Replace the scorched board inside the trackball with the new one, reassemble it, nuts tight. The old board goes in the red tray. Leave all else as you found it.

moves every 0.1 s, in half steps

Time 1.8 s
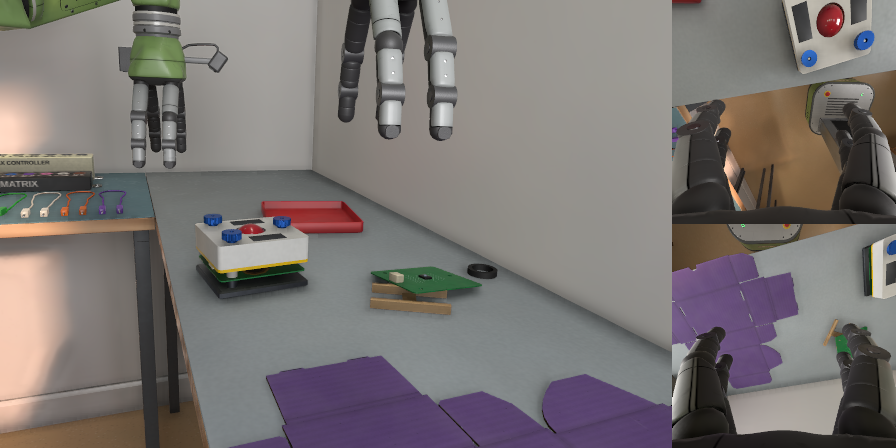C515 R512505359500600500482500598126t518426647i518574647m482574647r482426647e458458306 L442524433500600500518500402126t518574647i518426647m482426647r482574647e403481369

R498498498 L498498498
B500502499
B499507496
B499514492
B498522488
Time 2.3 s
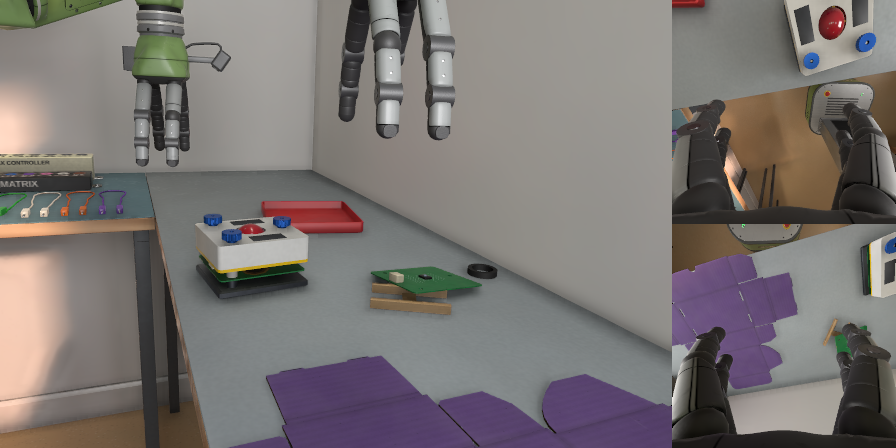C515 R512504360500600500483500599126t518426647i518574647m482574647r482426647e457457308 L443524435500600500517500401126t518574647i518426647m482426647r482574647e403481371

B497529485
B497535481
B497540478
B497546475
R500500498 B496551472
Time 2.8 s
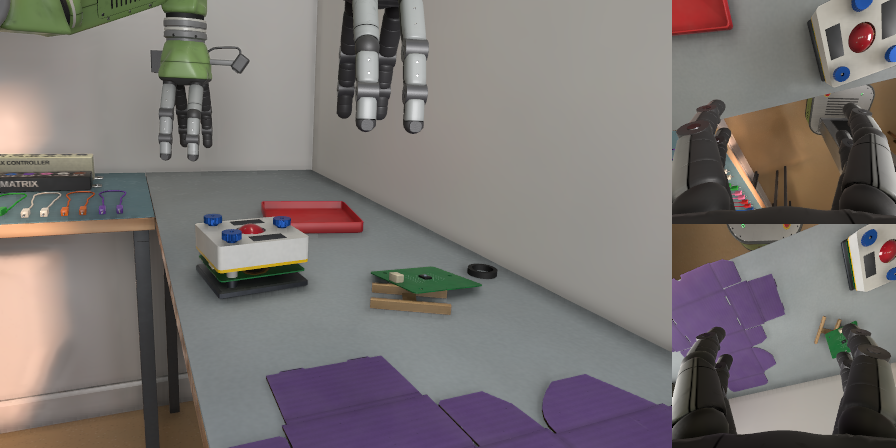C515 R510504371500600500491500600126t518426647i518574647m482574647r482426647e452457321 L447524451500600500509500400126t518574647i518426647m482426647r482574647e403481389

B496554470
B496557468
B496560467
B495561467
B495561467
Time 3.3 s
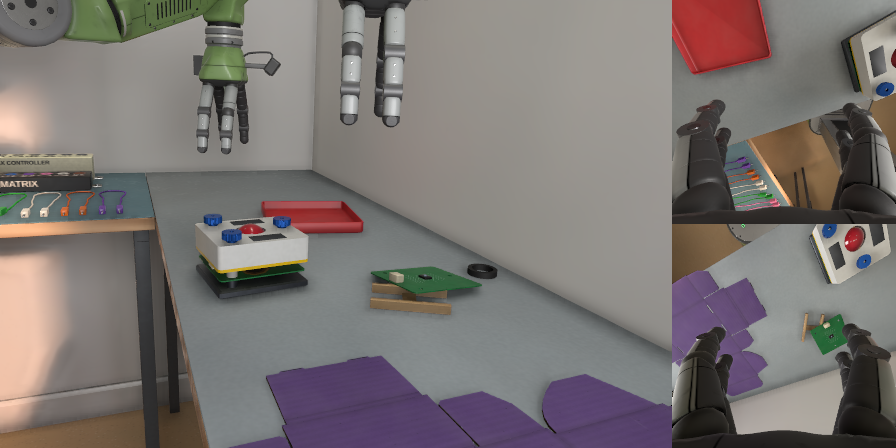C515 R509505387500600500503500600126t518426647i518574647m482574647r482426647e446457344 L457524474500600500497500400126t518574647i518426647m482426647r482574647e405481417

B496561466
B496560467
B496559468
B496556470
B496552471
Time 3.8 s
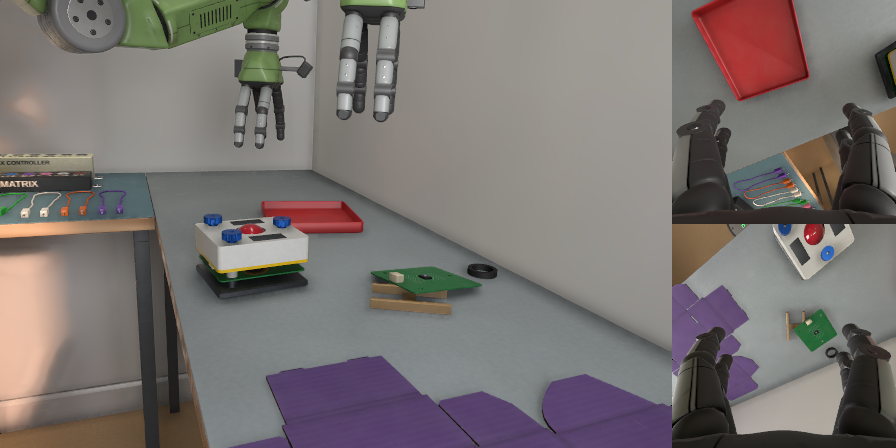C515 R511505403500600500515500599126t518426647i518574647m482574647r482426647e443457368 L469525496500600500485500401126t518574647i518426647m482426647r482574647e411481445

B496547474
B497542477
B497536480
B497530483
B498524487
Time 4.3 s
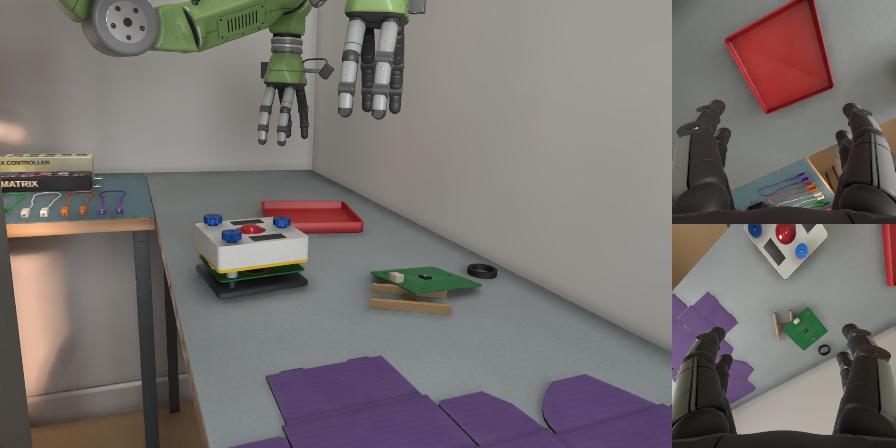C515 R513505412500600500523500597126t518426647i518574647m482574647r482426647e442458384 L478525508500600500477500403126t518574647i518426647m482426647r482574647e416481463

B499517490
B499510494
hold
hold
hold
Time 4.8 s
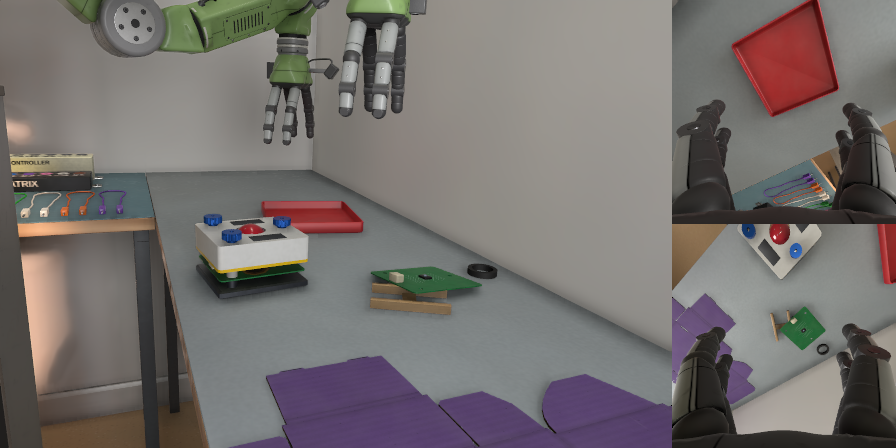C515 R513505414500600500524500597126t518426647i518574647m482574647r482426647e442458387 L480524510500600500476500403126t518574647i518426647m482426647r482574647e418481468

L498498498
hold
hold
hold
hold
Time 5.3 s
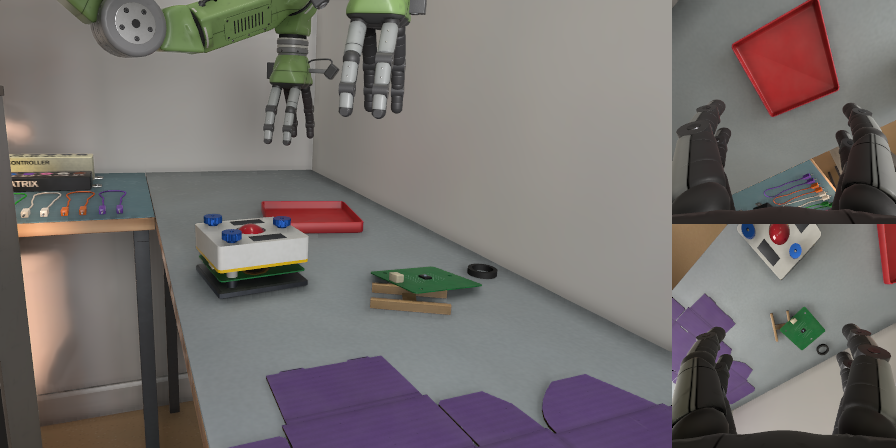C515 R513505414500600500524500597126t518426647i518574647m482574647r482426647e442457388 L480525510500600500476500403126t518574647i518426647m482426647r482574647e418481468

hold
R482510500499522496500t500502500i500499500m500499500r500501500
R463524507497548492500t500507500i500493500m500493500r500507500
R441540514494574489500t500512500i500488500m500488500r500512500
R428548517492592487500t500511500i500489500m500489500r500511500
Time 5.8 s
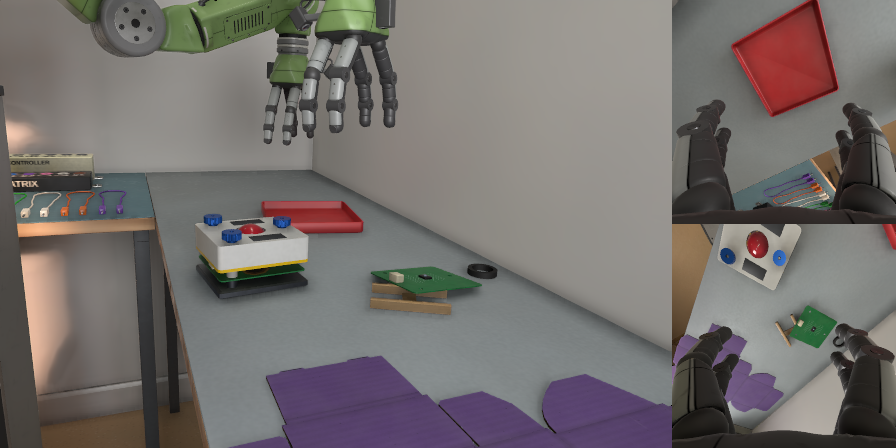C515 R505511416505600496560500580111t518436647i518564647m482564647r482436647e435465388 L480524510500600500476500403126t518574647i518426647m482426647r482574647e418481468

R420554520489600489500t500508499i500490499m500490499r500510499
R420556522487602492500t500505500i500489500m500489500r500511500
R426564524485596494500t500505500i500489500m500489500r500511500
R436568522487584496500t500506500i500488500m500488500r500512500
R460560515492554497500t500507500i500489500m500489500r500511500
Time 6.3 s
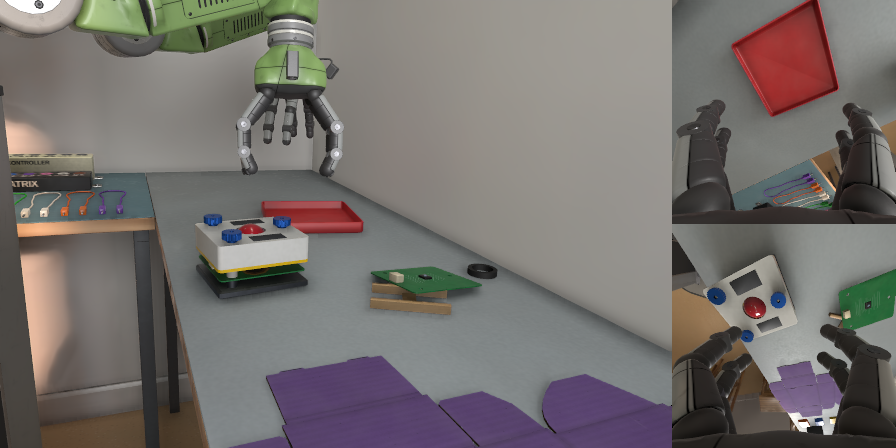C515 R486527422502598480600499508084t518447647i518547647m482547647r482453647e423479391 L480524510500600500476500403126t518574647i518426647m482426647r482574647e418481468

R480548505496526501500t500508500i500489500m500489500r500511500
R492528499t500509500i500488500m500488500r500512500
R496508499502502500500t500509500i500488500m500488500r500512500
Rt500509500i500488500m500488500r500512500
Rt500510500i500488500m500488500r500512500
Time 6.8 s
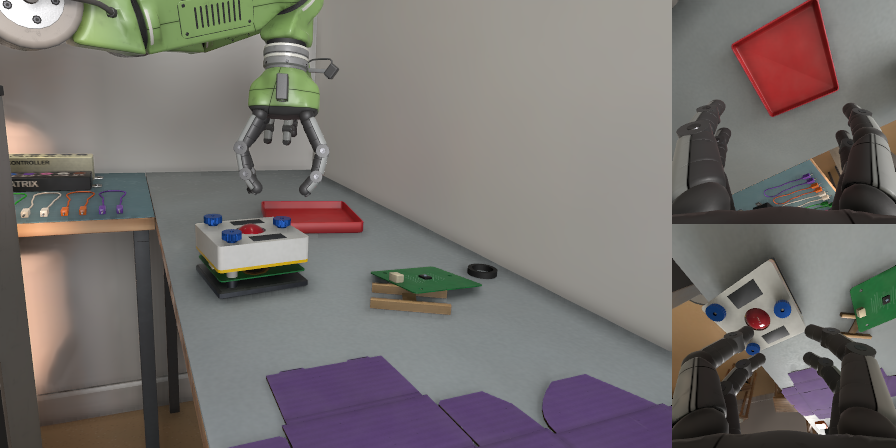C515 R485532422501598479600500502053t518461647i518530647m482530647r482470647e422482391 L480524510500600500476500403126t518574647i518426647m482426647r482574647e418481468

Rt500512500i500487500m500487500r500513500
Rt500512500i500489500m500489500r500511500
R498498498t500512500i500494500m500494500r500506500
Rt500512500i500496500m500496500r500504500
Rt500504498i500492497m500492497r500508497
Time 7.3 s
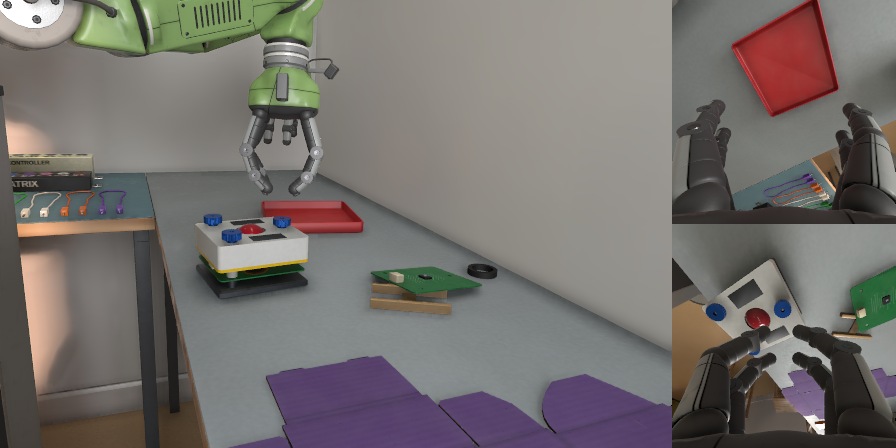C515 R485532422501598479600500502021t518480647i518517647m482517647r482483647e422482391 L480524510500600500476500403126t518574647i518426647m482426647r482574647e418481468

Rt500515494i500475489m500475489r500525489
Rt500503500i500501500m500501500r500499500
Rt500509498i500492497m500492497r500508497
Rt500496503i500513505m500510504r500490504
Rm500508503r500492503
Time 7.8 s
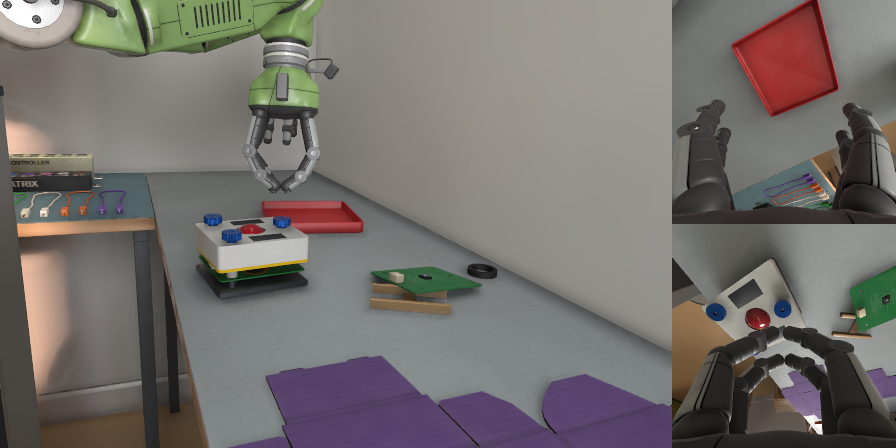C515 R485532422501598479600500502007t518486645i518510645m482510645r482490645e422482391 L480524510500600500476500403126t518574647i518426647m482426647r482574647e418481468

hold
hold
hold
hold
R498514502500490500500
R499530504500480500500
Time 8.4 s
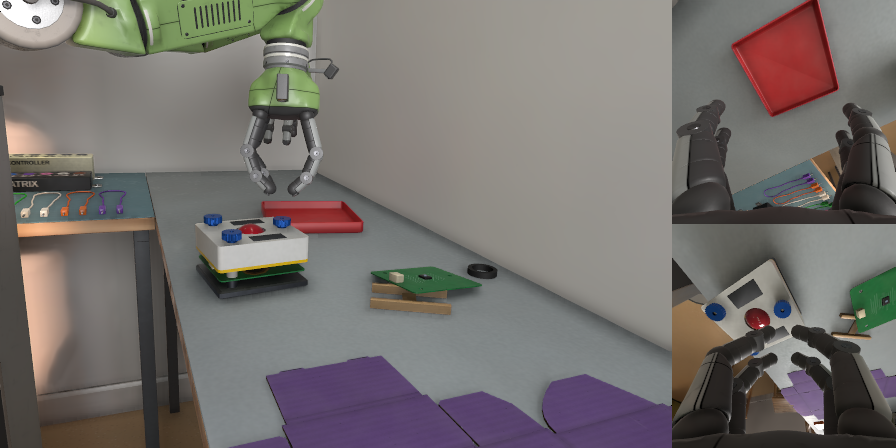C515 R485533422501598479600500505017t518483647i518516646m482516647r482484647e422483391 L480524510500600500476500403126t518574647i518426647m482426647r482574647e418481468

R499536506500476500500
R499534506500478500500t500503500i500497500m500497500r500503500
R499526504t500505500i500495500m500495500r500505500
R498518500502496498500t500505500m500495500r500505500
R496512499t500505500i500498500m500495500r500505500
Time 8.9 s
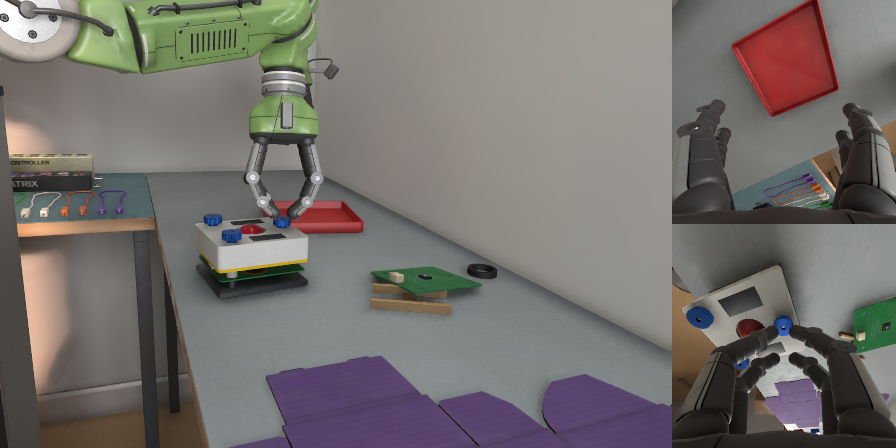C515 R485541424504598479598500519009t518488647i518513647m482512647r482488647e420486391 L480524510500600500476500403126t518574647i518426647m482426647r482574647e418481468

R494514497t500505500i500501500m500495500r500505500
R493518495t500505500m500495500r500505500
R493524495t500505500m500494500r500506500
R495530495t500505500
R495534495496498502500i500499500
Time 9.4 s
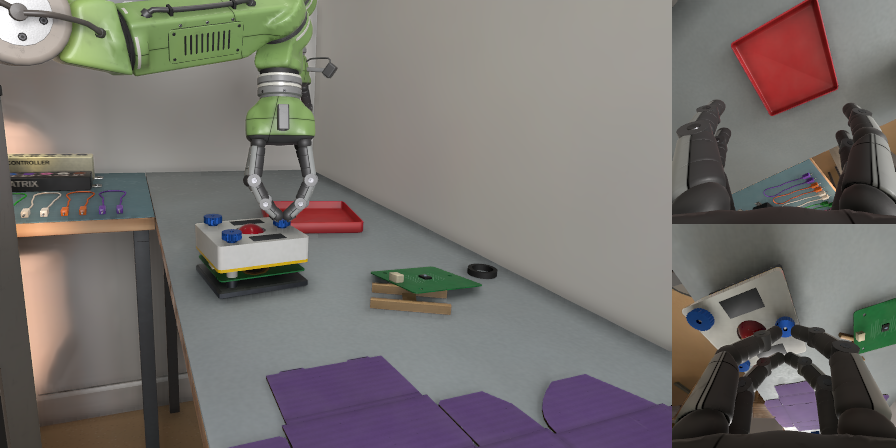C515 R484541424505598481598498519008t518491647i518516647m482507648r482493648e420487390 L479524510500600500476500403126t518574647i518426647m482426647r482574647e418481468

R497534494496494502500t501506498i500490497m500488495r500512495
R499534494496488502500t501520488i500469484m500468479r500532479
R499534494494476503500t501532477i500453467m500454460r500546460e489502495 Le500502500
R499534496494466501500t501537473i500449460m500451453r500549453
R500532498494454501500t500537474m500452454r500548454
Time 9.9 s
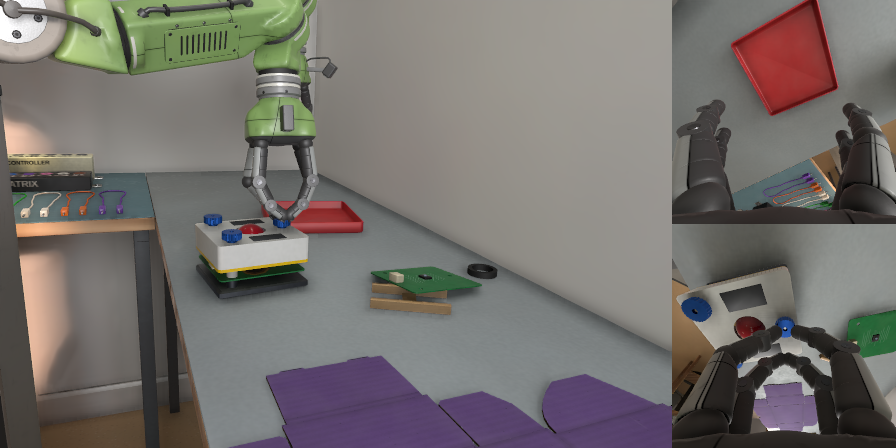C515 R485542424508598483594498534008t519491645i518516646m482504646r482496646e419486390 L479524510500600500476500403126t518574647i518426647m482426647r482574647e418481468

R502532498494444501500
R502534500496436502500
R502534502496430502500
R502534504494422501500
R501532504494422499500
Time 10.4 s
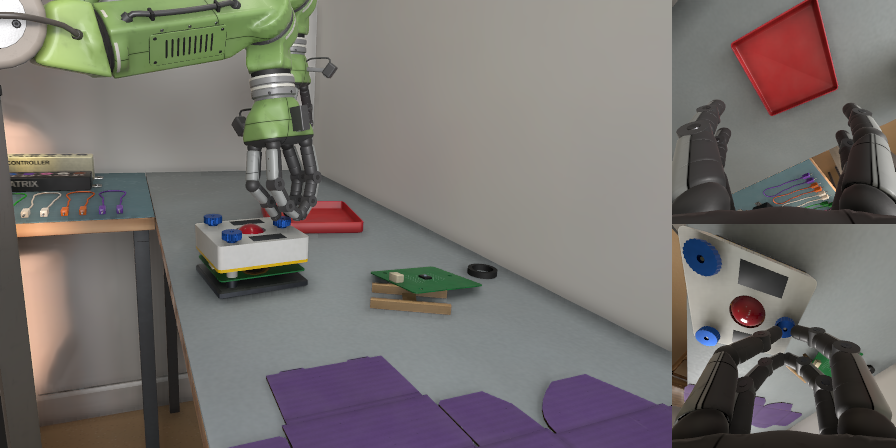C515 R487542425517598490559498581008t518491645i518515646m482504646r482496646e415488387 L479524510500600500476500403126t518574647i518426647m482426647r482574647e418481468

R498534502496448501500
hold
R494534499496496501500
hold
R494532499496492501500t500535476i500452464m500454458r500546458
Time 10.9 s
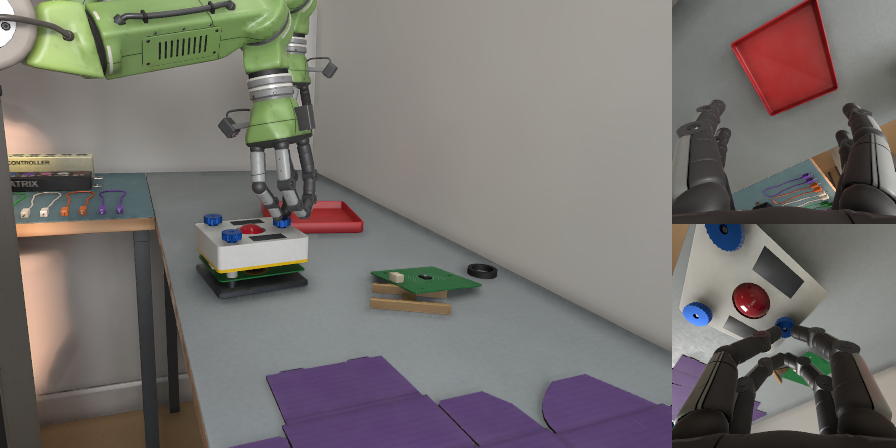C515 R488542426520598493539498592008t518491645i518515646m482504646r482496646e414488386 L479524510500600500476500403126t518574647i518426647m482426647r482574647e418481468

R497528504496454501500t500530482i500458473m500459468r500541468
R497522508498412500500t500525486i500464479m500465475r500535475
R496518513498390500500t501522489i500468484m500469480r500531480
R494516513498386498500t501520490i500471486m500472482r500528482
R490516513500384498500t500519491i500474488m500474484r500526484
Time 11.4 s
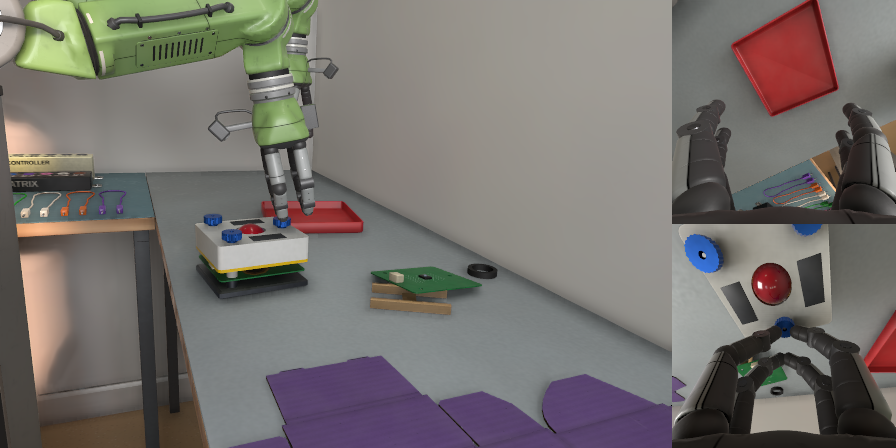C515 R488542429519598507467500594008t518491646i518515646m482505647r482495647e412489383 L480524510500600500476500403126t518574647i518426647m482426647r482574647e418481468

R487516512500384500500t500518492i500476489m500475486r500525486
R485516510500384500500t500517492m500476486r500523486
R485516508500384500500t500516493i500478490m500477487r500523487
R483516506500384500500m500478488r500522488
R480516503502384502500t500515493i500479491
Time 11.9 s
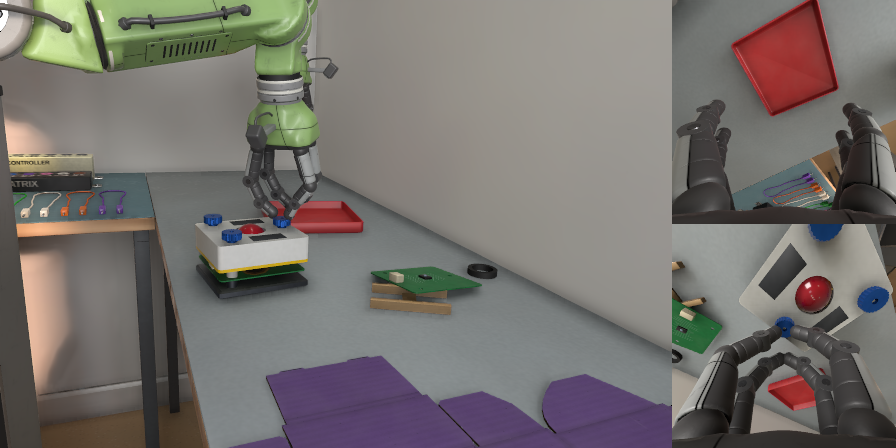C515 R485541432504598519402500518008t518491646i518515646m482505647r482495647e416486383 L479524510500600500476500403126t518574647i518426647m482426647r482574647e418481468

R480516499502384502500m500479488r500521488
R481516494502384502500
R481516492500386502500
R482516488500384502500t500514494i500479492
R484516486500384502500
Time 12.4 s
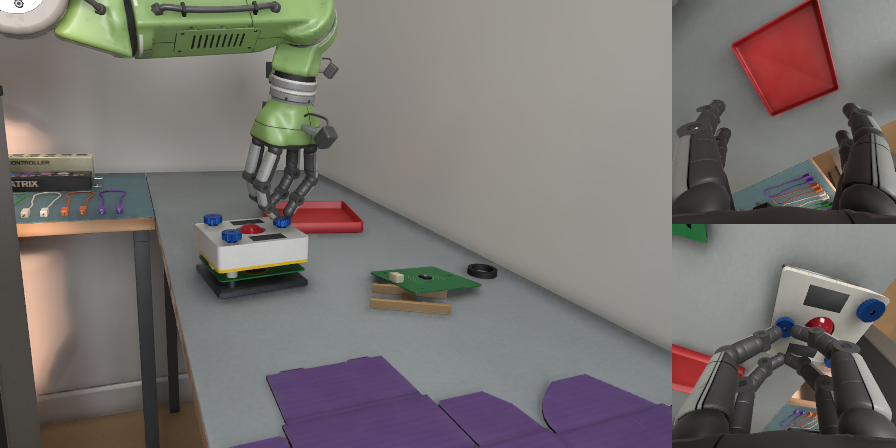C515 R482541431485598512436500424008t518491646i518515646m482505647r482495647e423479386 L479524510500600500476500403126t518574647i518426647m482426647r482574647e418481468

R488516483500384502500
R491516481501384504500
R493516481501384504500
R497516480501384504500
R502516482500384502500i500480492m500480489r500520489
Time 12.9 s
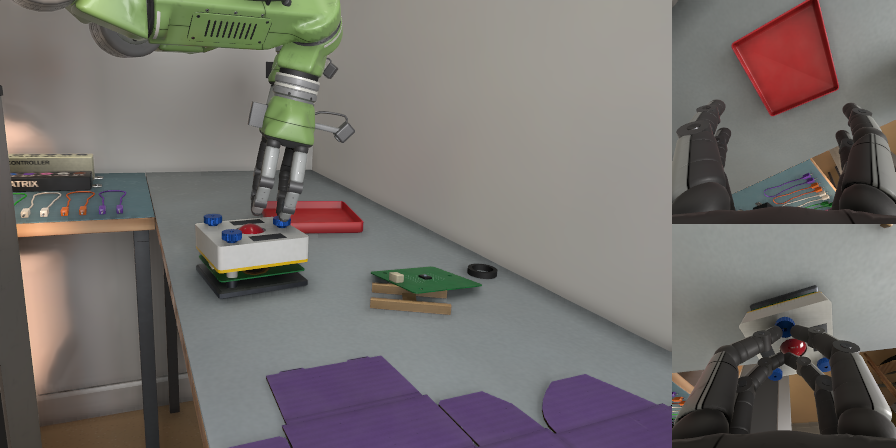C515 R480541427482598493534500406008t518491646i518515646m482505647r482495647e427472391 L479524510500600500476500403126t518574647i518426647m482426647r482574647e418481468

R504514483498384502500t501508496i500486494m500488493r500512493
R506514485498400502500t501496499i500498499m500504498r500496498
R501516492499480504500t501488501i500506501m500515500r500485500
R492516501499566504500t500487501i500508501m500516500r500484500
R487514508498610502500t500486502i500510502m500512501r500488501
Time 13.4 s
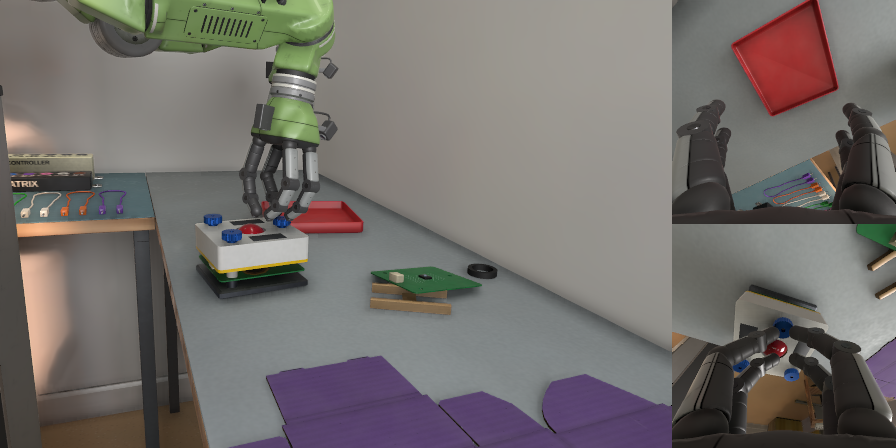C515 R481542425485598487567500426012t518488644i518516645m482516646r482484646e427470392 L479524510500600500476500403126t518574647i518426647m482426647r482574647e418481468

R489514511498622502500t501485503i500510502
R490512513500624502500t501484505i500503501
R494510513500622502500t501482506i500499500
R500502512498620502500t500496502m500501500
R502498512500620500500t500505500
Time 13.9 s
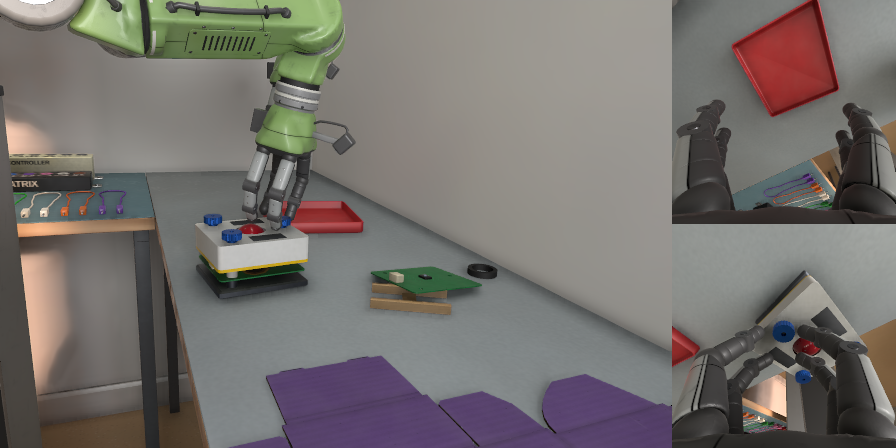C515 R481544429480598507464499407036t519471648i518523647m482521646r482479646e425478388 L480524510500600500476500403126t518574647i518426647m482426647r482574647e418481468

R505498509500622500500t500507499
R507500507500622500500t500505499
R511500505500622500500
R513500504500620500500
R512500500500620500500
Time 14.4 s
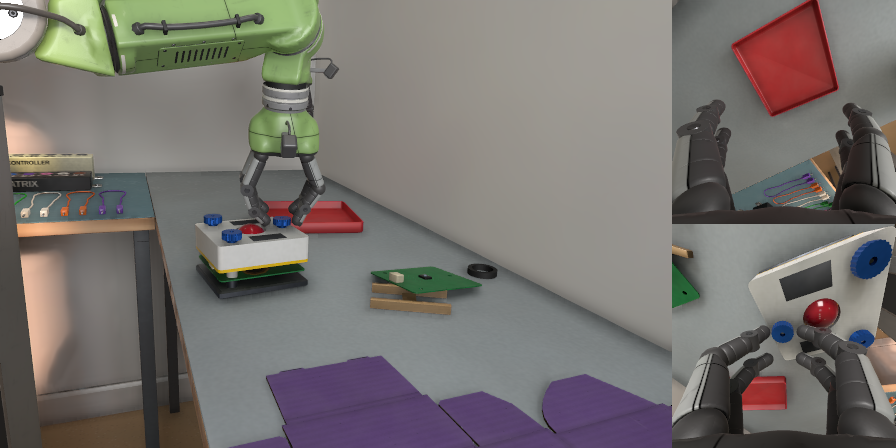C515 R484544432498598520400500491029t519477647i518522647m482522646r482479646e417487383 L480524510500600500476500403126t518574647i518426647m482426647r482574647e418481468

R512500496500622500500
R511498493500622500500
R511498491500620500500t500503500i500497500m500498500r500502500
R508500487500620498500t500506500i500495500m500495500r500505500
R504500487500622498500i500495500
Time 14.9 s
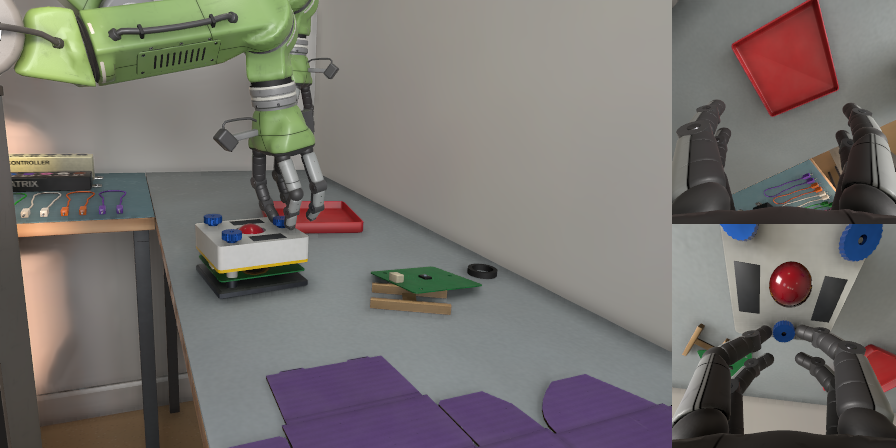C515 R488544430517598511447500585023t519480647i518520647m482520646r482480646e412491382 L480524510500600500476500403126t518574647i518426647m482426647r482574647e418481468

R502500486500622500500t500506500i500498500m500495500r500505500
R500498484500622500500t500500499i500500499m500495500r500505500
R496498484500622500500t500500499m500495500r500505500
R492500487500620500500m500495500r500505500
R488498487500620498500m500495500r500505500
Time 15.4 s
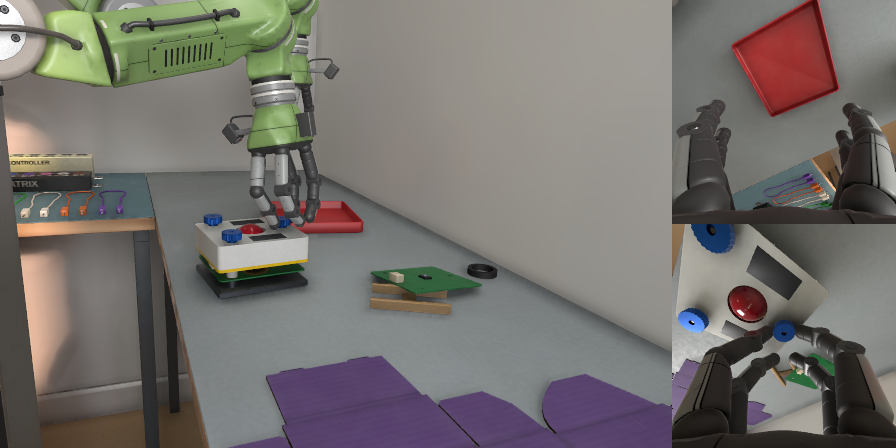C515 R488544426517598489553500585023t518481647i518520646m482513647r482488647e415490387 L480524510500600500476500403126t518574647i518426647m482426647r482574647e418481468

R486498488500620498500i500501500m500495500r500505500
R485498490500622500500m500495500r500505500
R485500494500614500500m500495500r500505500
R490500497500570500500t500502500i500498500m500497499r500503499
R496498499500518500500t500508497i500490497m500491495r500509495
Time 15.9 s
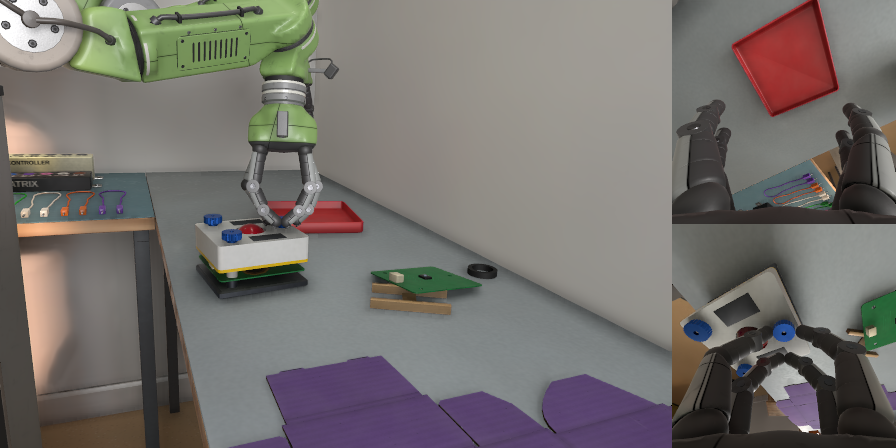C515 R484544424501598479600500505023t518481647i518521646m482507647r482493647e421488391 L480524510500600500476500403126t518574647i518426647m482426647r482574647e418481468

R504498499502454500500t500513495i500483494m500484491r500516491
R508500503502406500500t500514494i500481493m500482490r500518490
R511500505500384500500
R509500509500380500500
R507500511500378500500
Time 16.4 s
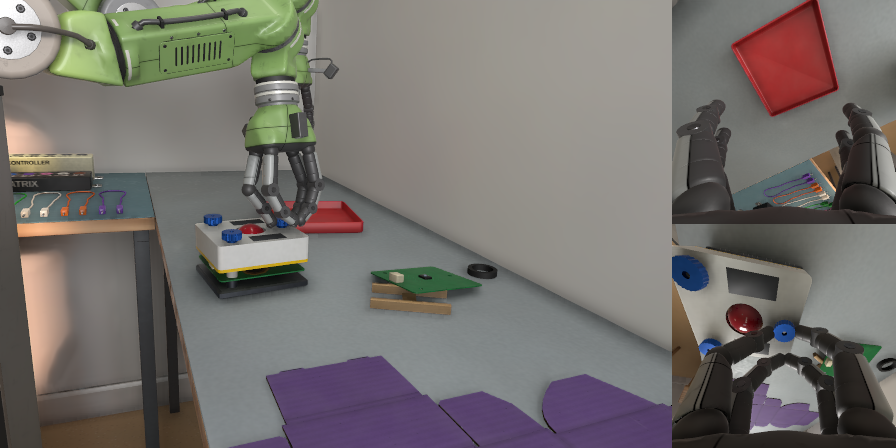C515 R487544425515598486569500573019t518483646i518518646m482506645r482495645e416490388 L480524510500600500476500403126t518574647i518426647m482426647r482574647e418481468

R504500514500378500500
R500500514502380500500
R498500514502380500500
R494500513500380500500
R490500513500380500500
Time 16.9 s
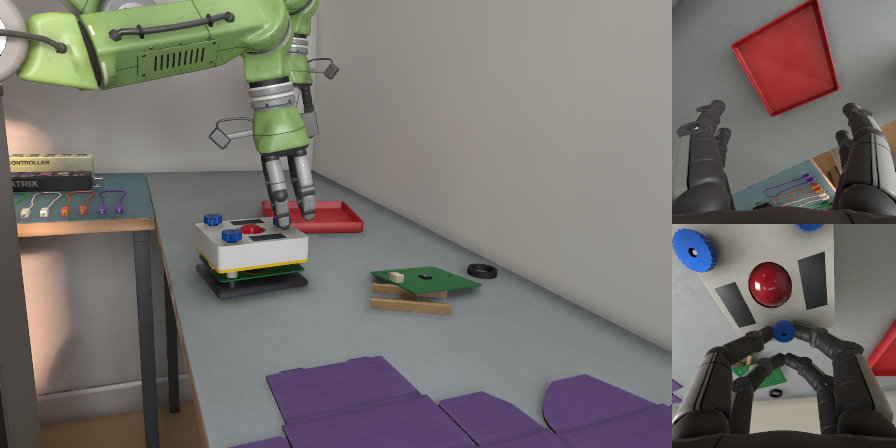C515 R488544429519598507465500594019t518483646i518518646m482506645r482495645e412492383 L480524510500600500476500403126t518574647i518426647m482426647r482574647e418481468

R487500510500380500500
R485500508500378500500
R483500506500378500500
R482500502500380502500
R482500498500380502500
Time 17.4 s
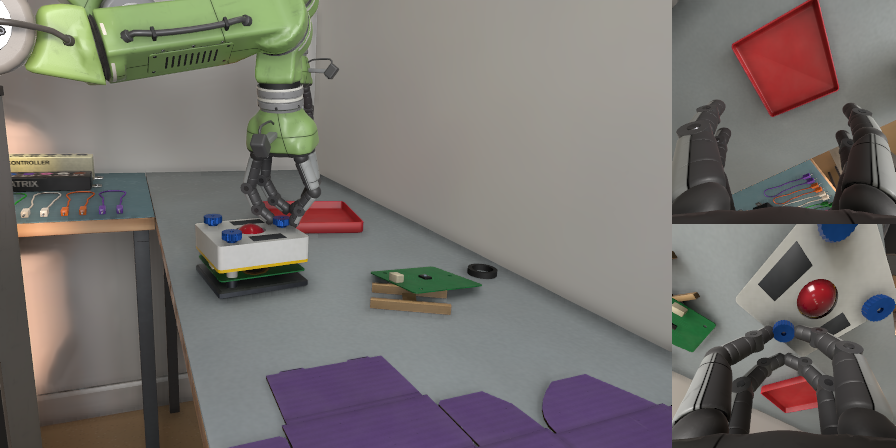C515 R485544432502598520401500510019t518483646i518518646m482506645r482495645e416489383 L480524510500600500476500403126t518574647i518426647m482426647r482574647e418481468

R481500494500380500500
R483500492500380500500
R485500490500380500500
R486500486500378500500
R490500483500378500500
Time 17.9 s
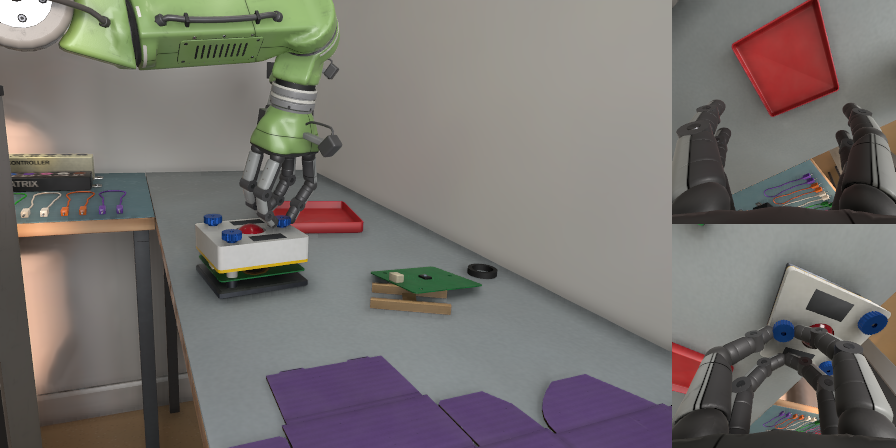C515 R481544430483598511446500416019t518483646i518517646m482506645r482495645e424482387 L480524510500600500476500403126t518574647i518426647m482426647r482574647e418481468

R494500483500378500500
R498500482500380500500
R500498484500380500500
R504498485500380500500t500511497i500487496m500487494r500513494
R506498485500378500500t500504499i500495499m500495498r500505498
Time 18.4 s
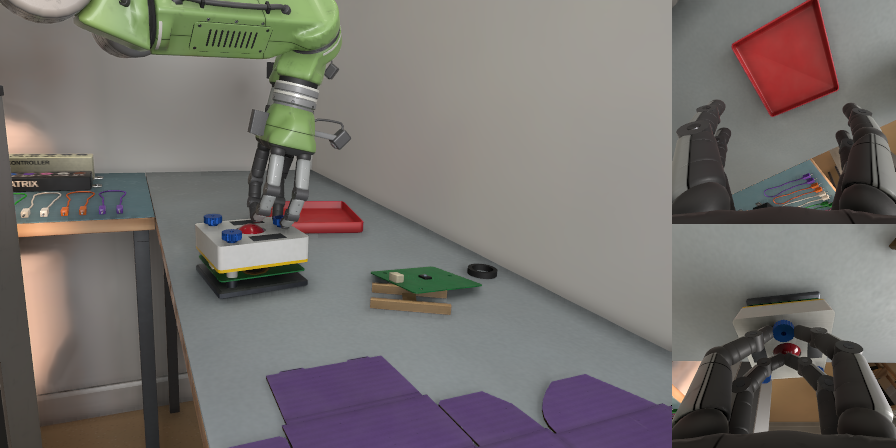C515 R481544426482598489551500414019t518483646i518518646m482506645r482495645e426475391 L480524510500600500476500403126t518574647i518426647m482426647r482574647e418481468

R509498489500386500500t500499500i500500499m500501500r500499500
R505498493500428500500t500499500i500501500m500501500r500499500
R500498498500474500500t500498500i500501500m500502500r500498500
R500498500500496500500t500498500i500502500m500502500r500498500
Rt500495500i500505500m500506500r500494500
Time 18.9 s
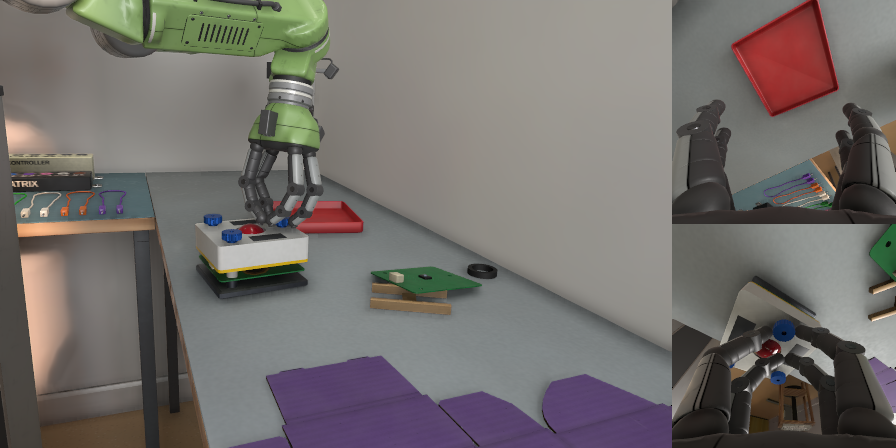C515 R482544424490598481588500453024t519480647i518520646m482508646r482492646e425473392 L480524510500600500476500403126t518574647i518426647m482426647r482574647e418481468

R498498498t500496500i500505500m500512500r500487500
Rt500499500i500503501m500512501
R496498499500508500500t500502500i500500501r500491501
R492500503500550500500t500502500i500497500
R489500507500594500500
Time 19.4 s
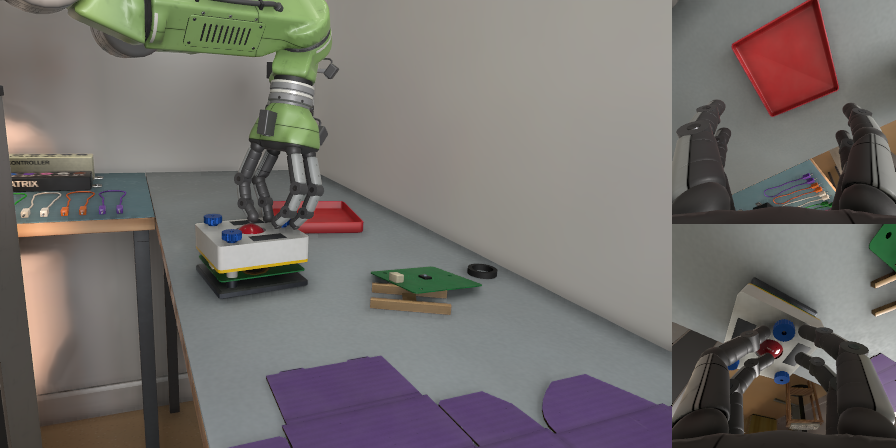C515 R482544424488598483580500441029t519478647i518524647m482521647r482479647e426473392 L480524510500600500476500403126t518574647i518426647m482426647r482574647e418481468

R489498509500616500500i500498500r500499500
R491498511500620500500
R494498513500620500500
R496500513500620500500
R500500514500620498500
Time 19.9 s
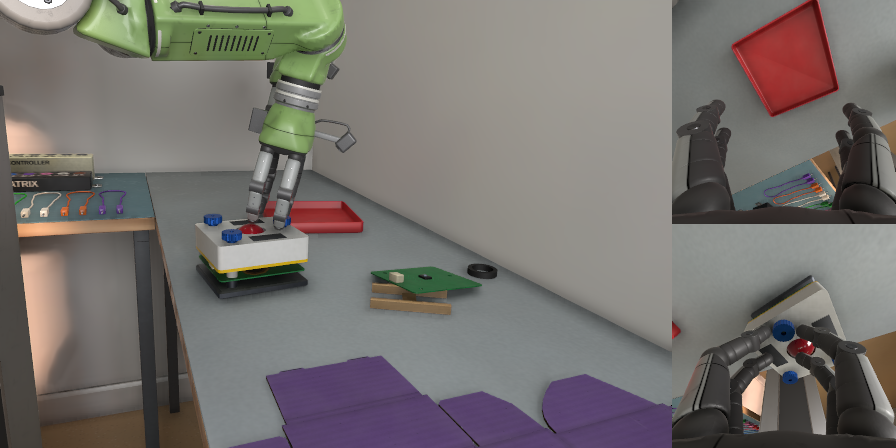C515 R480544429479598503485500401027t519478647i518522647m482521647r482478647e426479389 L480524510500600500476500403126t518574647i518426647m482426647r482574647e418481468

R504498512500622498500
R505498509500620500500
R509500509500620500500
R511500507500620500500
R512500502502622500500
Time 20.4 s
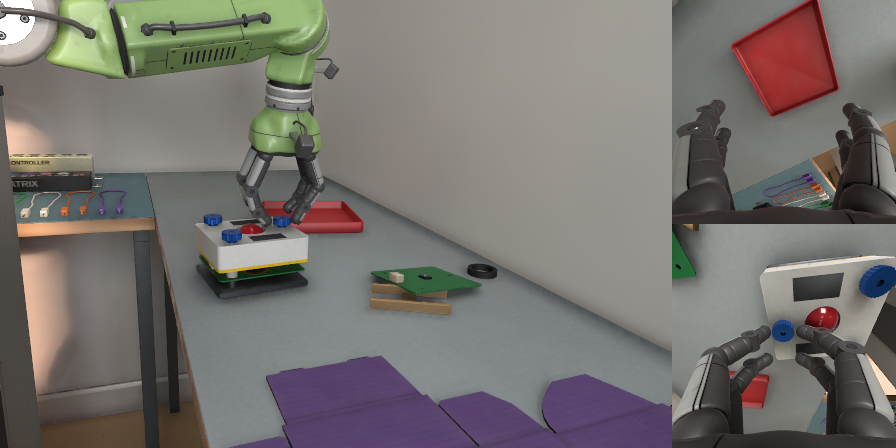C515 R483544432493598519405500469027t519478647i518522647m482521647r482478647e419487384 L480524510500600500476500403126t518574647i518426647m482426647r482574647e418481468

R512498498502622500500
R512498496500620500500t500503500i500497500m500497500r500503500
R511500493500622500500t500505500i500494500m500495500r500505500
R509500491500622500500t500505500m500495500r500505500
R509498489500620500500t500500499i500494500m500494500r500505500
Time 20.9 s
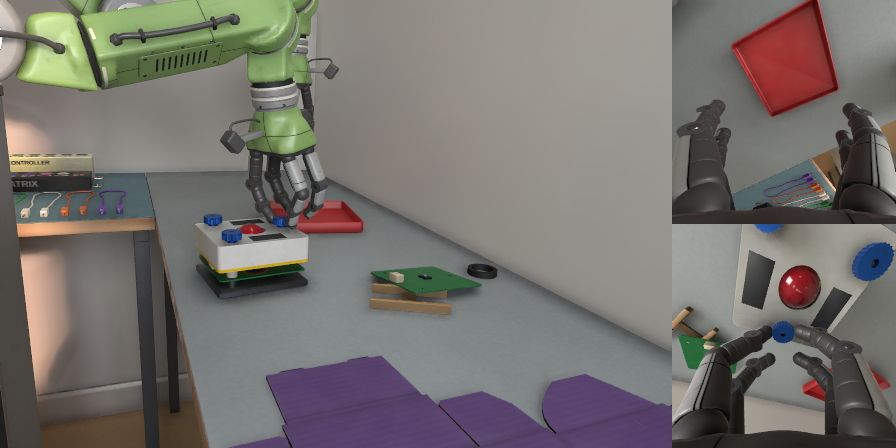C515 R487544431515598515430500571022t518481647i518519647m482518647r482482647e412492382 L480524510500600500476500403126t518574647i518426647m482426647r482574647e418481468

R504498487500620500500t500499499i500499499m500494500r500505500
R502498486500622500500m500494500r500505500
R500500484500622500500m500494500r500505500
R496500484500622500500m500494500r500505500
R492500485500620500500m500494500r500505500
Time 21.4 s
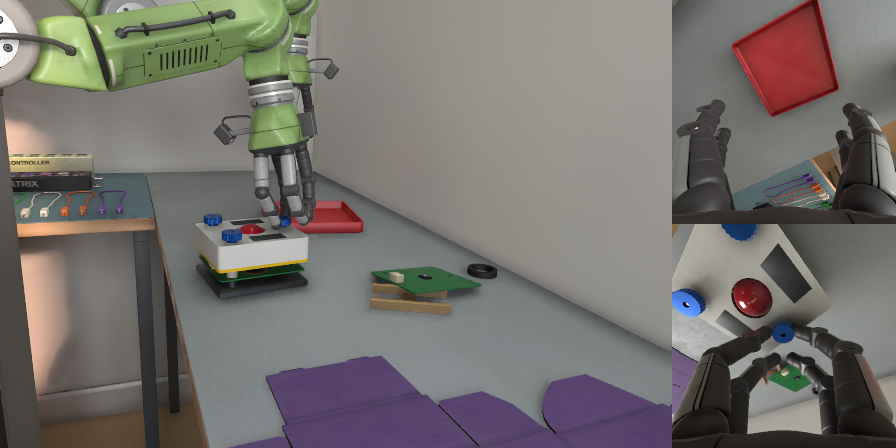C515 R488544427519598493533500594023t518480646i518519647m482509647r482489647e414492386 L480524510500600500476500403126t518574647i518426647m482426647r482574647e418481468

R490498485500620498500i500499500m500495500r500505500
R486498488500620500500r500506500
R485498492500620500500t500503499i500493498m500494497r500505497
R485498494500612500500t500507498i500487496m500489494r500510495
R489498495500572500500t500510497i500483494m500485492r500514492
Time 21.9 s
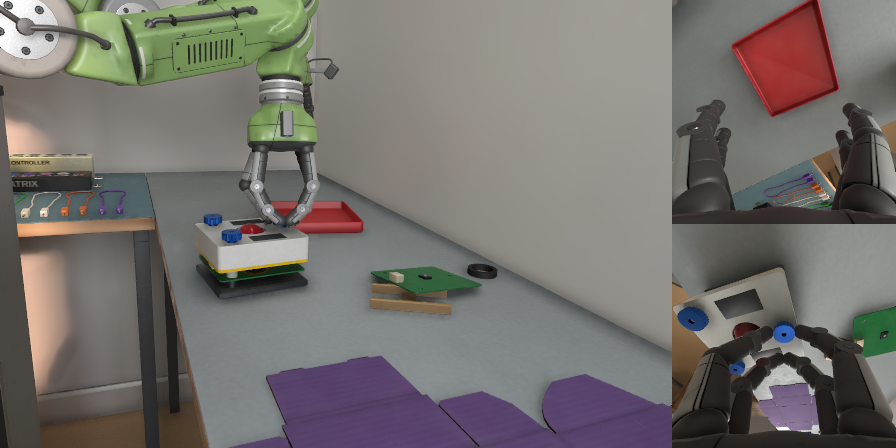C515 R485544424504598479599500515021t518482646i518519647m482505647r482493646e420489391 L480524510500600500476500403126t518574647i518426647m482426647r482574647e418481468

R496498497500520500500t500508497
R502500498500456500500t500507498i500486495m500487494r500512494
R506500501500406500500t500509497i500485494m500486493r500513494
R509500505500382500500r500514493
R509502507500376500500i500484494
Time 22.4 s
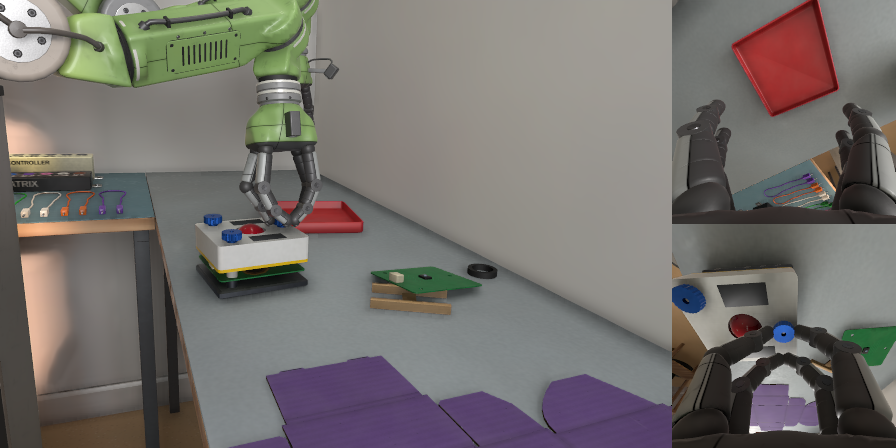C515 R486544424512598483584500555019t519483646i518518647m482504646r482493646e418491389 L480524510500600500476500403126t518574647i518426647m482426647r482574647e418481468

R507502509500376500500
R504500512500376500500
R502500512500376500500
R498500514500376500500
R496500513502378500500
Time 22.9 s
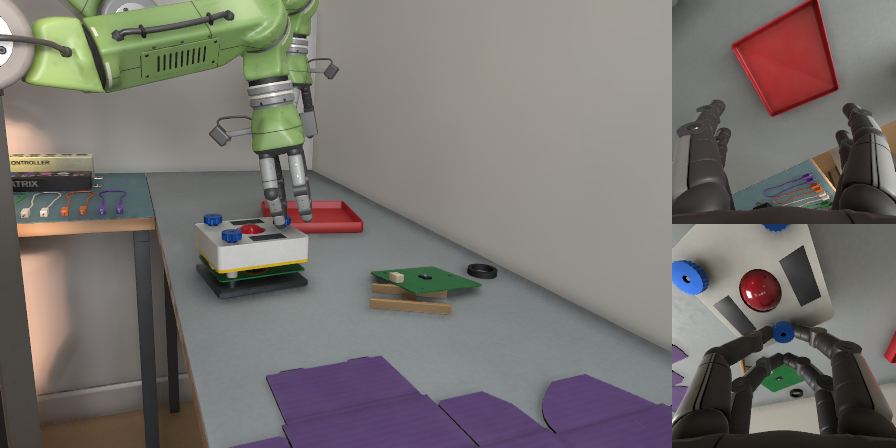C515 R488544428520598502487500599019t518482646i518517646m482504646r482493646e412493384 L480524510500600500476500403126t518574647i518426647m482426647r482574647e418481468

R491500511502380500500
R489500511502380500500
R487500510500378498500
R485500506500378498500
R482500504500378500500
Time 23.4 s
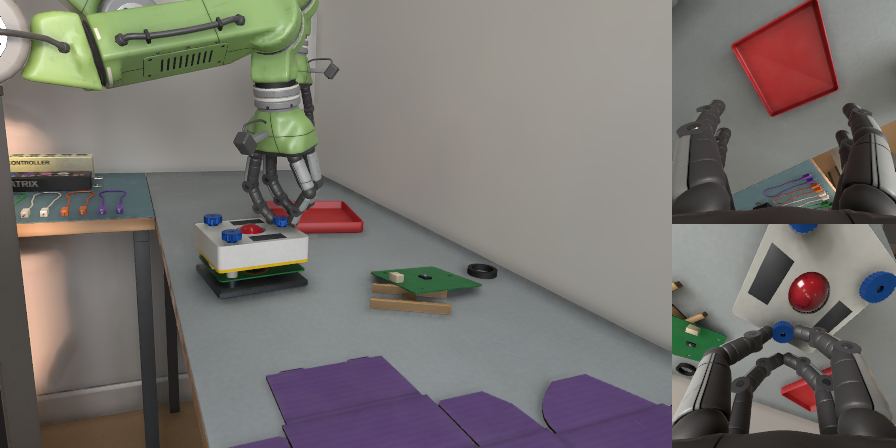C515 R485544432507598519405500533019t518482646i518517646m482504646r482493646e414491382 L480524510500600500476500403126t518574647i518426647m482426647r482574647e418481468

R484502500500378500500
R483500496502378500500
R483500494502380502500
R485500492500380502500
R487500490500378500500
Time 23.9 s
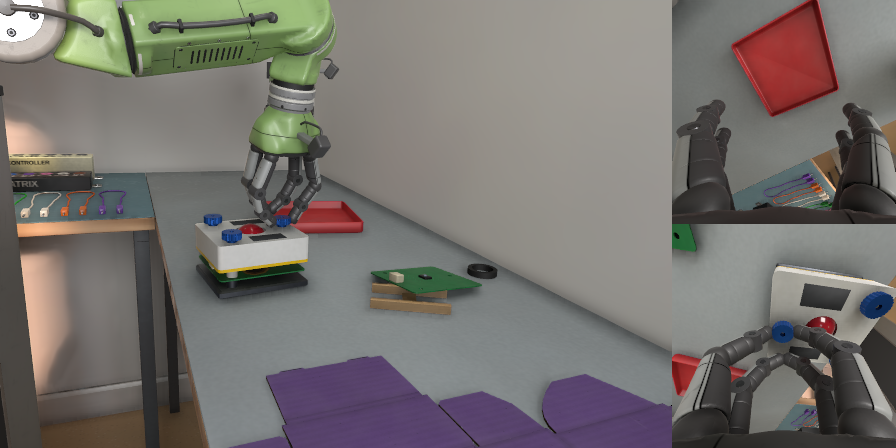C515 R481544431485598515428499430019t519482646i518517646m482504646r482493646e422485386 L480524510500600500476500403126t518574647i518426647m482426647r482574647e418481468

R490500487500378500500
R492500487500380500500
R494500485500378500500
R498500484500378500500
R502500486500378500500t500507497i500489496m500489494r500511495
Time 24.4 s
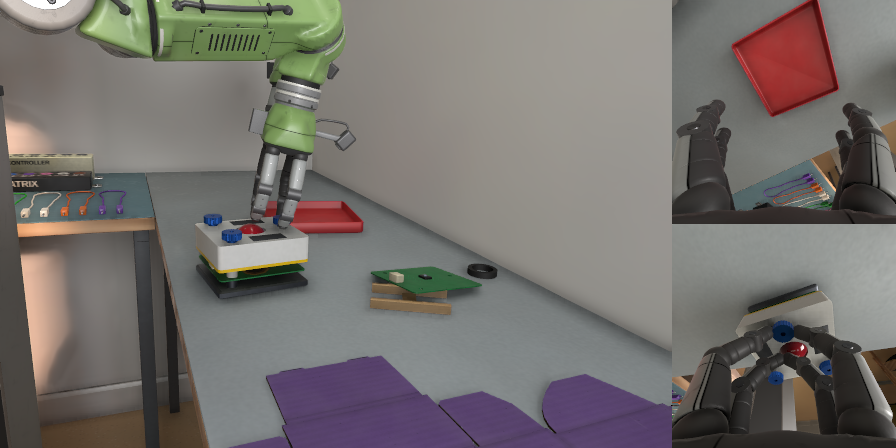C515 R480544426480598494531500405019t519482646i518517646m482504646r482493646e427477391 L480524510500600500476500403126t518574647i518426647m482426647r482574647e418481468

R504498487500378500500t500502499i500496499m500496498r500504498
R505498489500394500500t500499500i500501500m500501500r500499500
R498498496500476500500t500498500m500501500r500499500e498486502
R490500503500566498500i500501500m500502500r500498500
R491498509500612498500t500497501i500501500m500502500r500498500
